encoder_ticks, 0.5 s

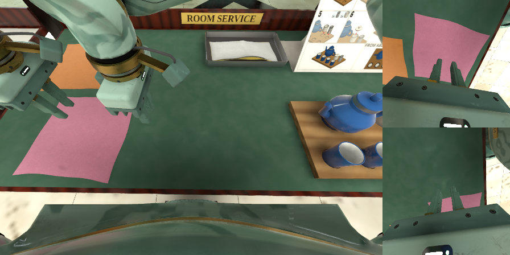R joints 125 -5 -94 100 -100 98 -12, 363 97 952, -1 -1 -100, -100 9 1, 22. L joints 101 72 -69 136 148 -129 17, 377 290 949, 0 0 -100, -100 8 0, 22. Torso joints 208. Base. Head 0 63. Camera 189 0 1220, 45 0 -89, 0 -100 0
3472,1995,983,3185,910,3167,1907,22,3194,2867,1261,3592,3734,577,2240,22,208,0,0,2048,2047,2764

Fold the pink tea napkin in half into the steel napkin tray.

3472,1996,983,3186,910,3167,1907,22,3194,2865,1260,3592,3734,576,2243,22,208,-2,103,2048,2048,2764
